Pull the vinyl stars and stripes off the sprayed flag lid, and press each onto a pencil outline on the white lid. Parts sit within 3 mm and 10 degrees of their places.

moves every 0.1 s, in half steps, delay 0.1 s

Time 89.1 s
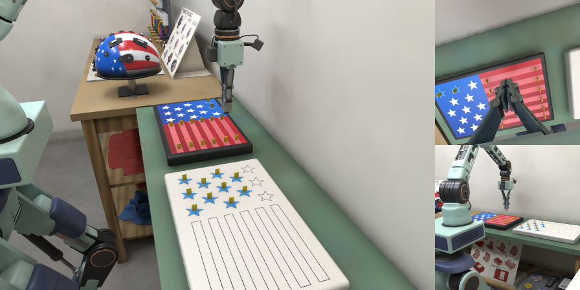C530 R507583440500600500528500404000e435469418

R528500394
R529500389
R529500389
R529500389
R529500389
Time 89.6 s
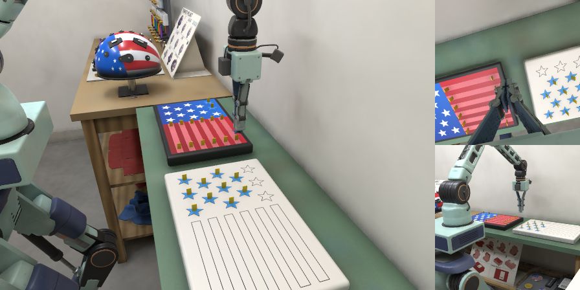C530 R514583413499600500528500404000e439469406

R528502392
R528504392
R528508392
R527514396
R525522408
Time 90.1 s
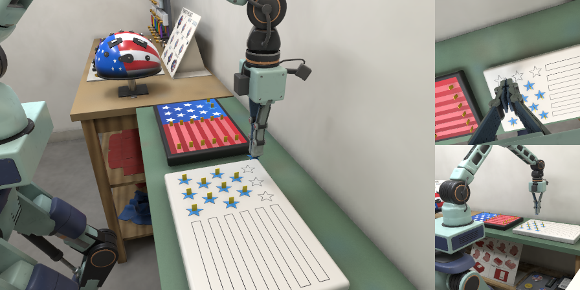C530 R522584381499600500528501404000e446473393

R517526431
R511524456
R505516477
hold
R500500500
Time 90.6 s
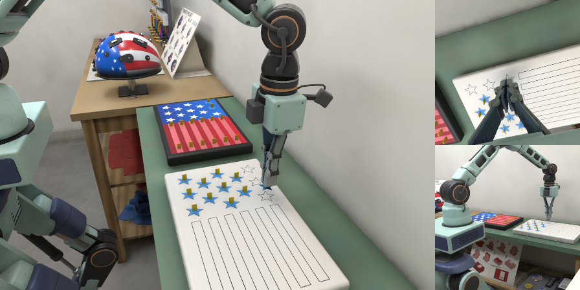C530 R525589370499600500528500404000e450477388

hold
R500502500
R500518500
R500532500
R500532500
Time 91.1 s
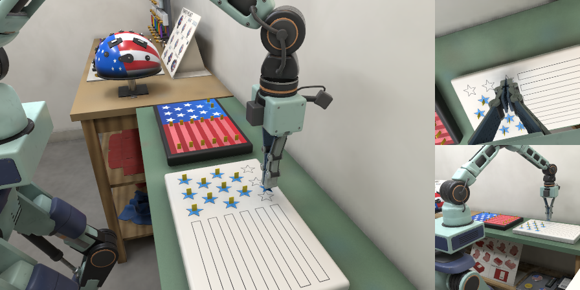C530 R525592370499600500528500404000e451479388

R500522500
R498512501
hold
hold
R498506501500500500518
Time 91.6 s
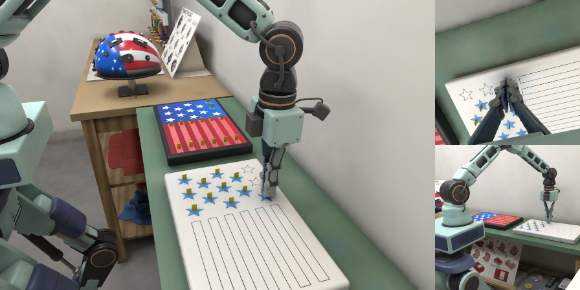C530 R525595370500600500528500404000e452480388

hold
hold
hold
hold
hold
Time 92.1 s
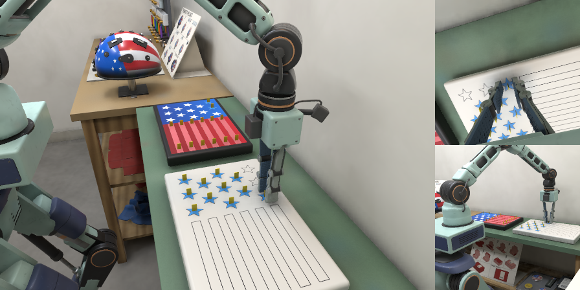C530 R524596370500600500528500404024e452480388

R502486499
R502466499
R496452514
R488454542
R481464571
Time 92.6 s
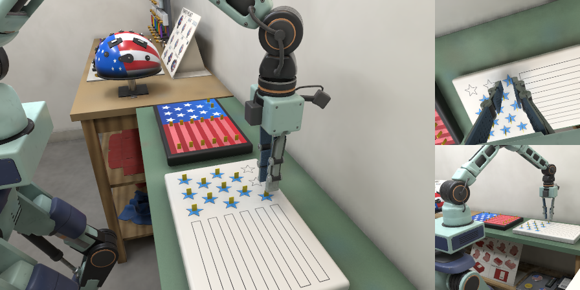C530 R523586376500600500528500404024e448475390

R474476595
R472486606
R471494611
R471498611e478488554
R471500611
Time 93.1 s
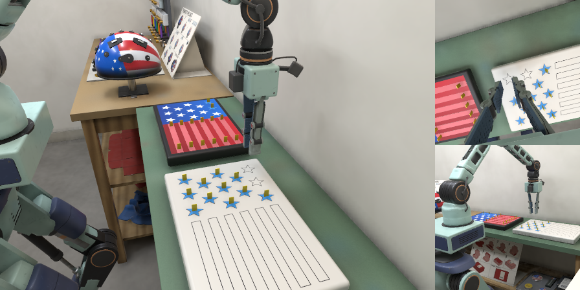C530 R516584402500600499528499404024e441469403

R472500612
R470502609
R471500611
R471500611
R471500611
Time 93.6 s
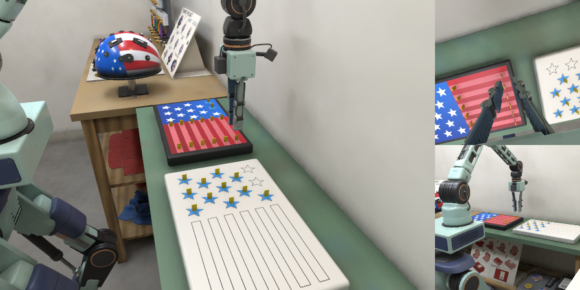C530 R509584432500600499528499404024e436469415

R471500611
R471500611
R473500610
R471502611
R471506611
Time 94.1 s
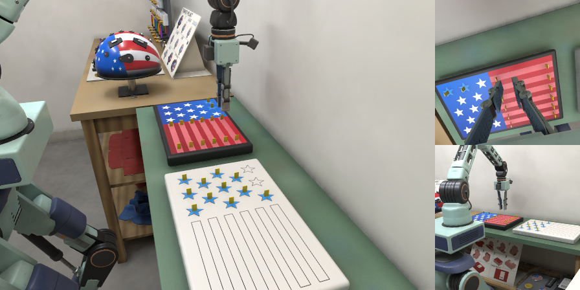C530 R501584465500600499528499404024e432472428

R472512606
R473520597
R478524581
R486526559
R492520534
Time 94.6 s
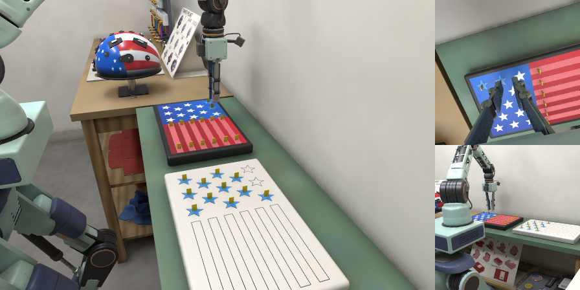C530 R495590487500600499528499404024e432481440

R496510514
hold
hold
hold
R502514499
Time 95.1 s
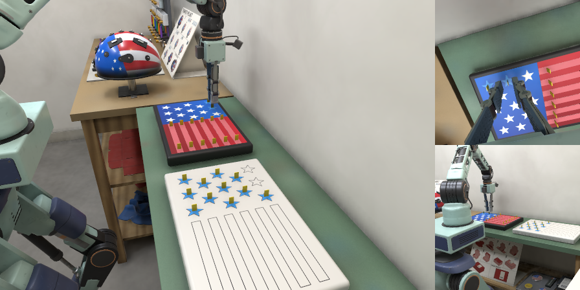C530 R495590488500600500528500404024e432482441

R502526499
R500526500
R500514500
hold
hold
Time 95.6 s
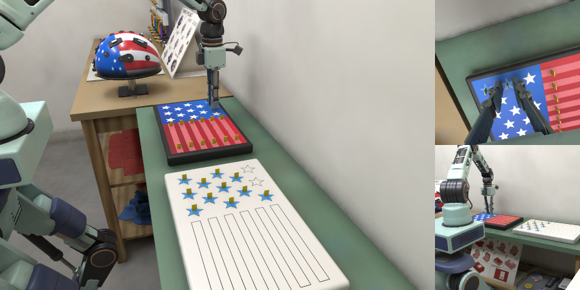C530 R495595488500600500528500404024e433484442

R500500500500500500476
hold
hold
hold
hold
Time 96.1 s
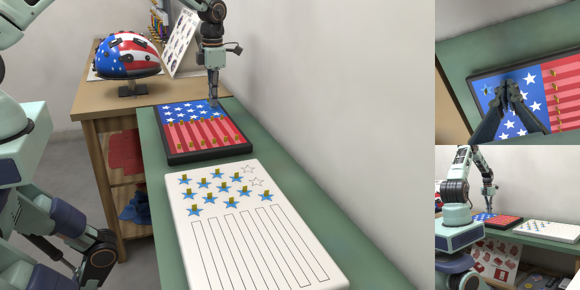C530 R495595488500600500528500404000e433484442

hold
hold
hold
R500478500
R503456495
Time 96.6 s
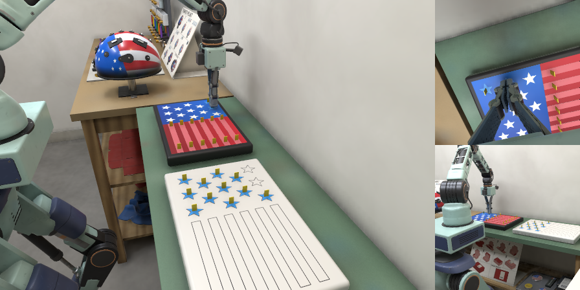C530 R495594488500600500528500404000e433483441

R507448470
R515456443
R523468415
R526480399e502466455
R528490392e505472456
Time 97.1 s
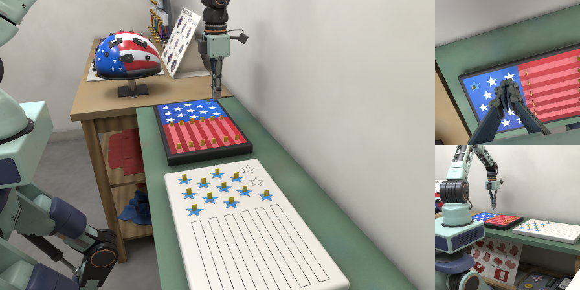C530 R499583471500600500528500404000e431474431

R529496389e508478453
R528500388e510482453
R527500390
R527500390
R530500391
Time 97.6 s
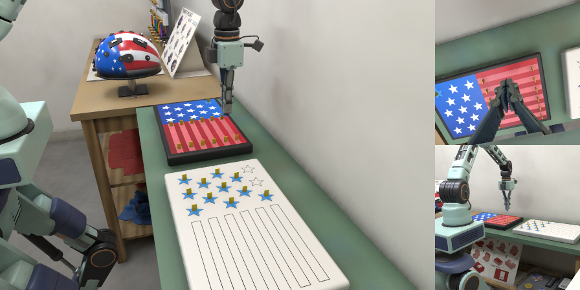C530 R506583441500600500528500404000e434469418

R529500389
R527500390
R529500389
R530500391
R530502391
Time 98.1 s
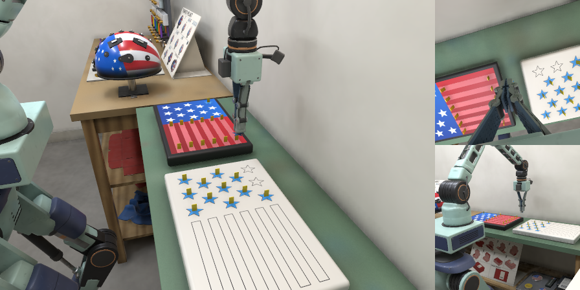C530 R514583411500600500528500404000e439468406

R528506392
R525516397
R523524410
R517526431
R512524454
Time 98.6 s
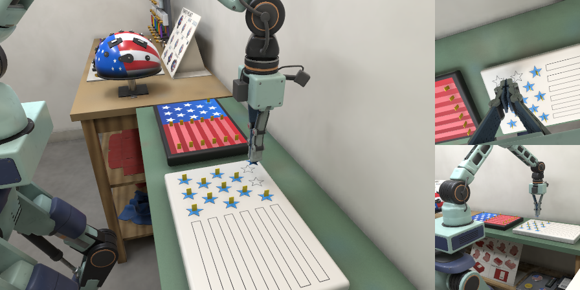C530 R520587385499600500528500404000e446473395

R505516477
hold
hold
hold
R500516500
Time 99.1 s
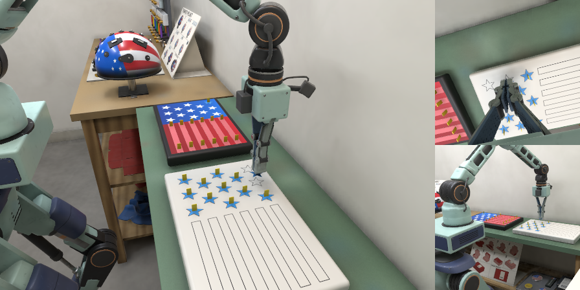C530 R521589383500600500528500404000e447474394

R501532502
R501534502
R500524500
hold
R500506500
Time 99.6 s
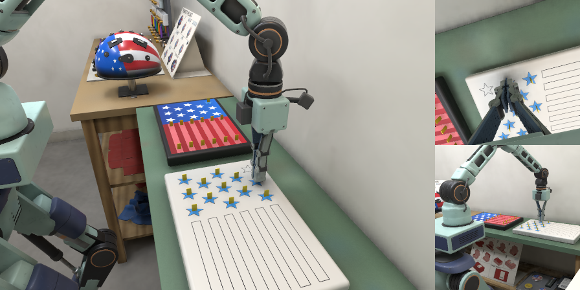C530 R521595383500600500528500404000e449476394

hold
hold
R500506500500500500518
hold
hold
hold
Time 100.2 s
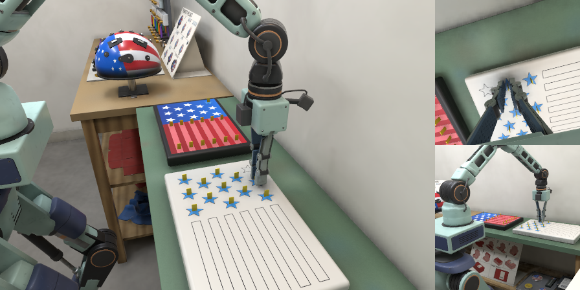C530 R521596383500600500528500404024e450477394

hold
hold
R500486500
R498466501
R496452514
R490452541
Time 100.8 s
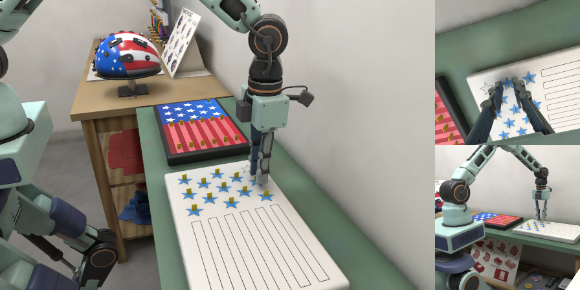C530 R521590384500600500528500404024e447474394

R481464571
R476478594
R472486608e473484551
R471494611e477490552
R471498611e479494547
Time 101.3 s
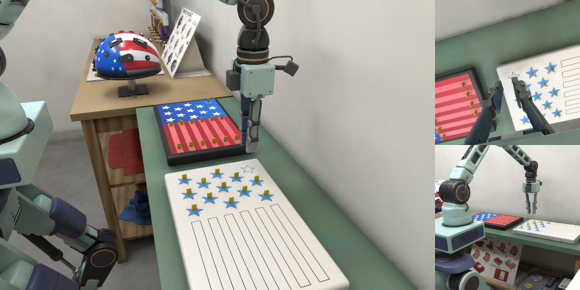C530 R514584409500600499528499404024e439468406

R472500608e481498546
R471500611
R470500613
R471502611
R471502611
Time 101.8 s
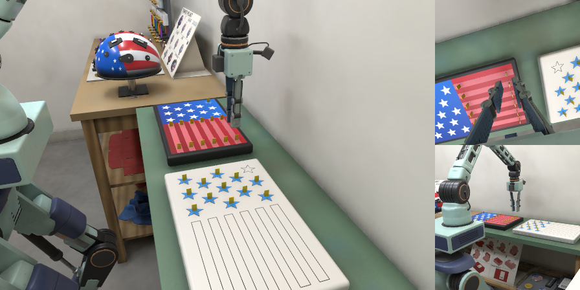C530 R507584439500600499528499404024e434469418

R470500609
R472498612
R473500610
R472502608
R470502609
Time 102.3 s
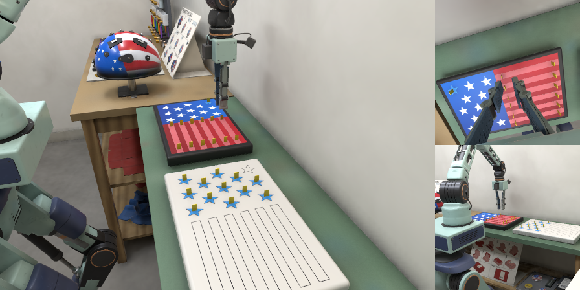C530 R500584466500600499528499404024e431474431

R470504609
R472512606
R475520597
R480526580
R486528559
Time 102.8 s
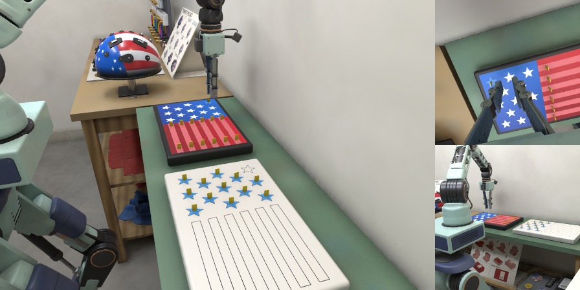C530 R492588496500600499528499404024e430484444

R490520535
R496508514
hold
hold
R500500500
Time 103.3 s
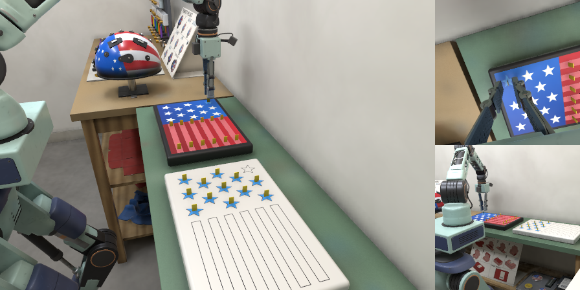C530 R491590500500600500528500404024e430487447

R500508500
R502522499
R502528499
R500520500
R498510501
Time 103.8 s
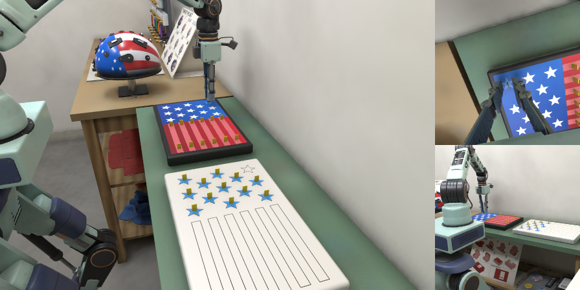C530 R492595500500600500528500404024e431489447

hold
hold
R500500500500500500476
hold
hold
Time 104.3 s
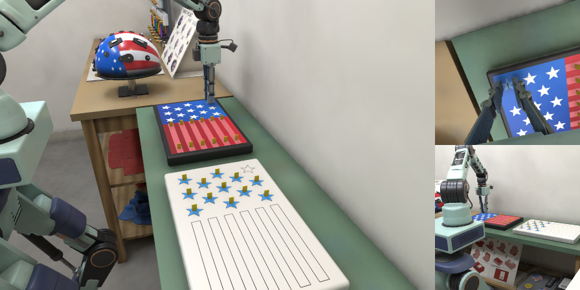C530 R491595500500600500528500404020e431489448

hold
hold
hold
hold
hold
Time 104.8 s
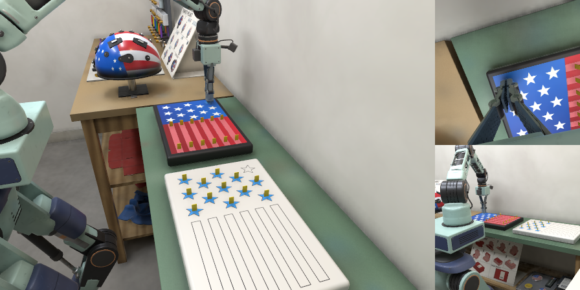C530 R491595500500600500528500404000e431489448

hold
hold
R502476499
R502454493
R507446468
R515456443
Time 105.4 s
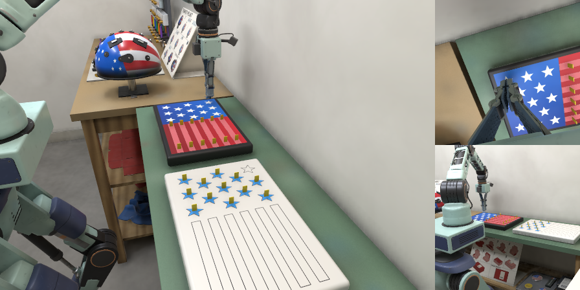C530 R492587496501600500528500404000e430484445

R523468417
R528480398
R527490390
R527496390e504470454
R529500389e505474456
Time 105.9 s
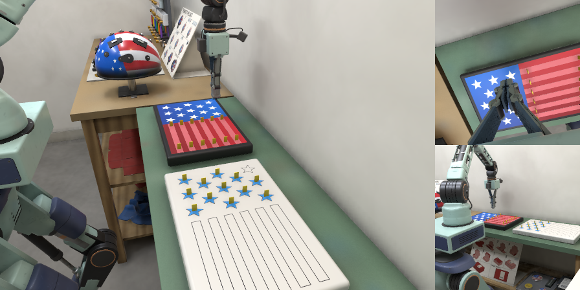C530 R499583468500600500528500404000e431473431

R529500389e508478455
R528500388e510482455
R527500390
R527500390
R529500389
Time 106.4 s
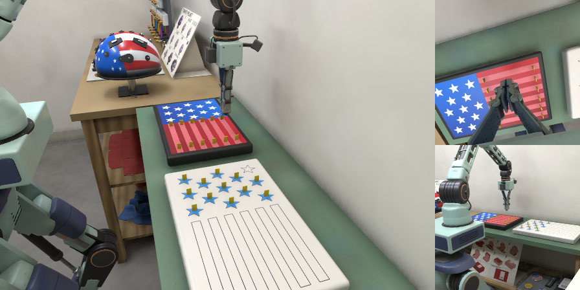C530 R506583441500600500528500404000e434469419

R529500389
R528500392
R527502390
R528508392
R528516398
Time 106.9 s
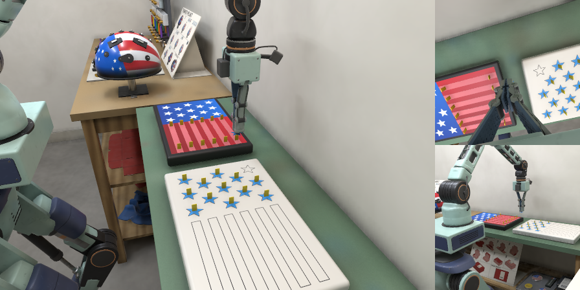C530 R513584411500600500528500404000e439468406

R523522410
R517526431
R512524454
R507516477
hold
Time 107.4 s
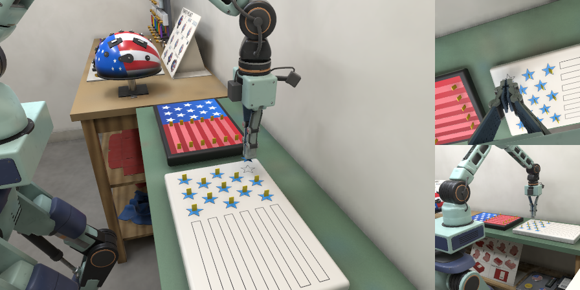C530 R517590395500600500528500404000e444472400

hold
hold
R499518498
R499534498
R500534500
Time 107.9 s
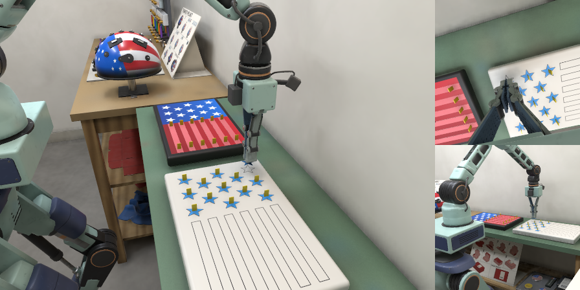C530 R517593395500600500528500404000e445473400

R498524501
hold
R500504500
hold
hold
R500504500500498500518
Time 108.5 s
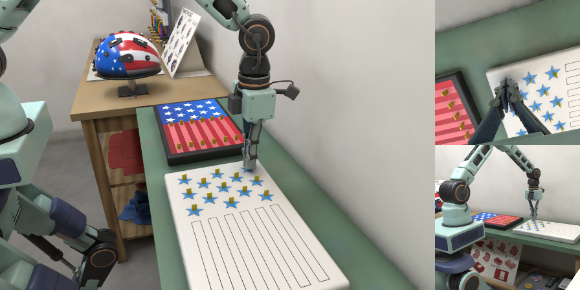C530 R517596395500600500528500404000e446474400

hold
hold
R500500500
hold
hold
R500488500
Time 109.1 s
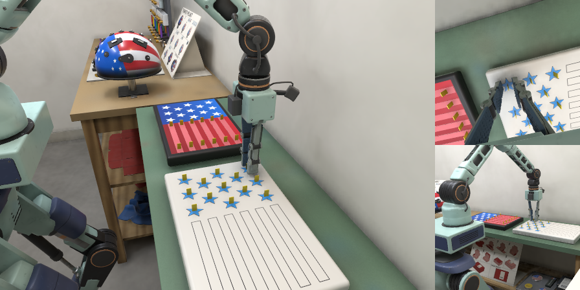C530 R517596395500600500529500404024e447474400

R500468500
R490454509
R475454527
R457464548
R439474564
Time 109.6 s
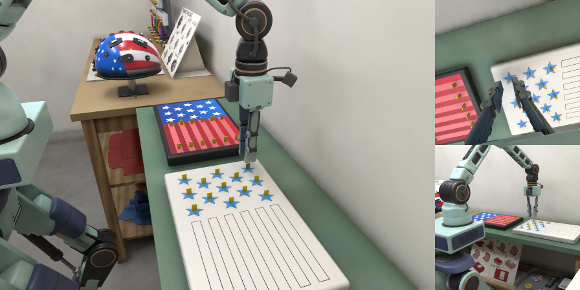C530 R514587399500600500529500404024e439468402

R429486574
R425492579
R427498579
R427498579
R425500579
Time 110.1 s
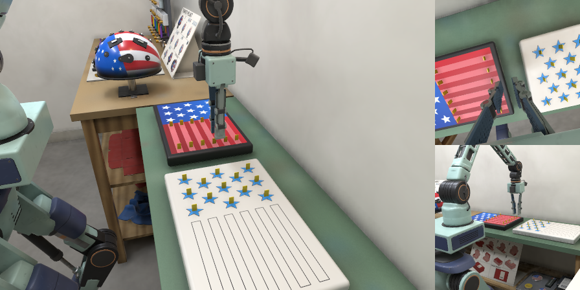C530 R495584419500600499529499404024e425459408

R425500579
R425502579
R425504579
R430512575
R434520570
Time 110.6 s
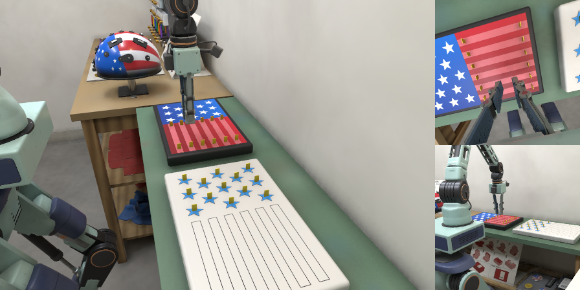C530 R473585443500600499529499404024e415456414

R447526555
R462526540e492506528
R478520524
R491508511
hold
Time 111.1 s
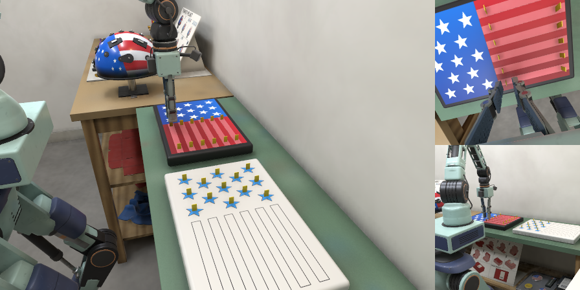C530 R464591452500600499529499404024e413457420

hold
R500500500
R500502500500502500500
R498514501
R498526501
R498524501
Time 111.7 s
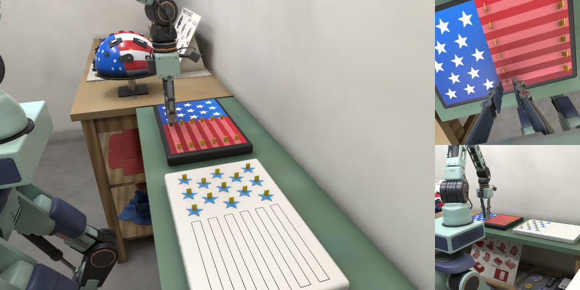C530 R464594453500600500528500404024e414458422

R500514500
hold
hold
R500500500500500500476
hold
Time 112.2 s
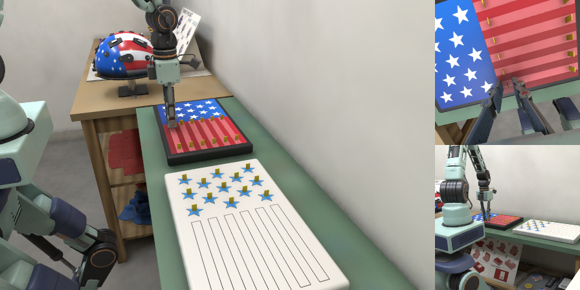C530 R464595453500600500528500404022e415459422

hold
hold
hold
hold
R501482496
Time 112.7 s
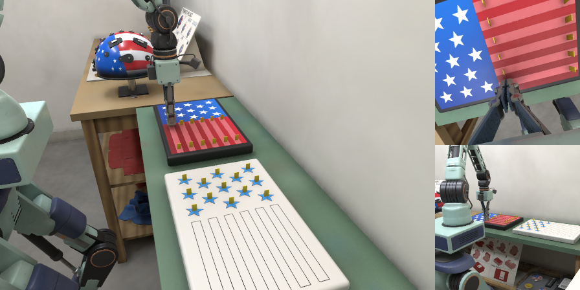C530 R464595453500600500528500404000e415459422

R501466491
R505456477
R510456467
R512454465
R510454467
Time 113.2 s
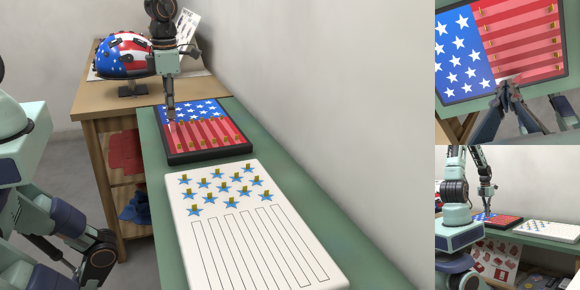C530 R465586447500600500528500404000e410454415

R510452467
R510452467
R510452467
R512452467
R514446460
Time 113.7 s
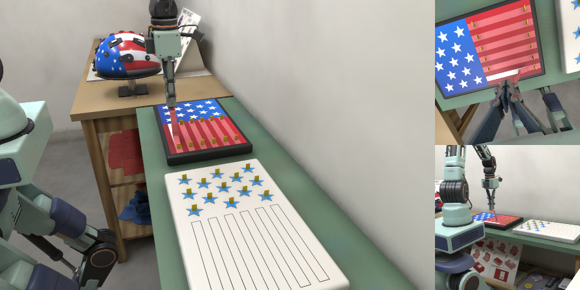C530 R468571437500600500528500404000e404450406

R515438451
R519440431
R524452412
R528468400
R528480394
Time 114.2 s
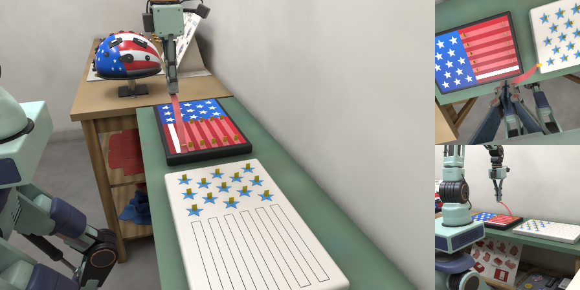C530 R474558417500600500528500404000e398447397

R530490393
R530498391
R530502391
R528500392
R530500391
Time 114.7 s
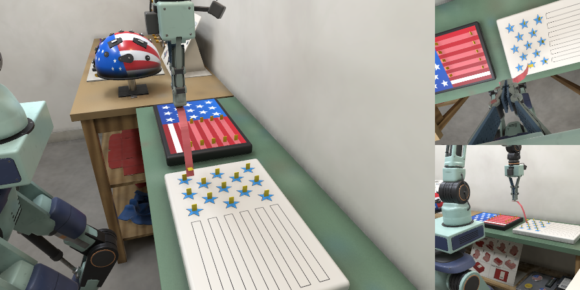C530 R481556388499600500528500404000e403448393

R529500389
R528502392
R528500392499500498500
R531500389
R529500389
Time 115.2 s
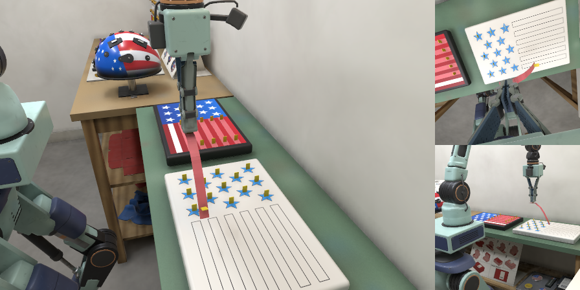C530 R488556361500600501528501404000e415452389

R530500391
R528502392e556530473
R528506394
R527512401
R519524424
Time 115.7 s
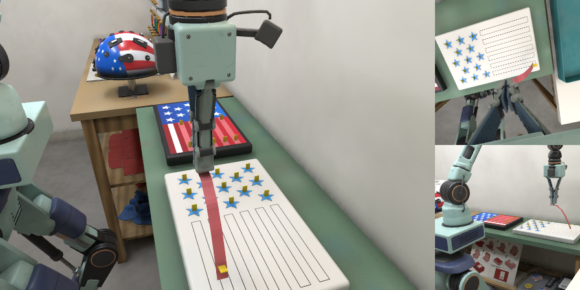C530 R496557329499600501528501404000e430460380

R510536455
R500548500
R488558540
R479564566
R476570575
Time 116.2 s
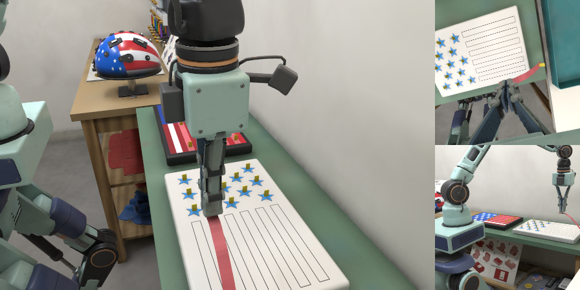C530 R496569329500600500528500404000e433462380

R477576571
R481572559
R486560542
R492544528
R496524514
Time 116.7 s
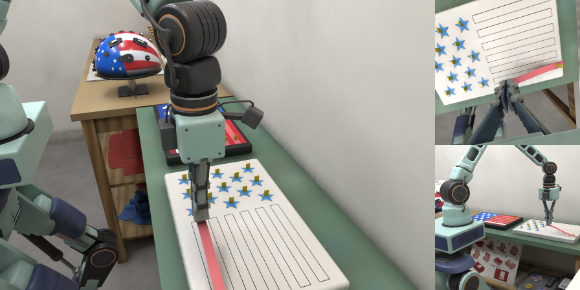C530 R491588345500600500528500404000e435463384

hold
hold
hold
R496516506
R493530511
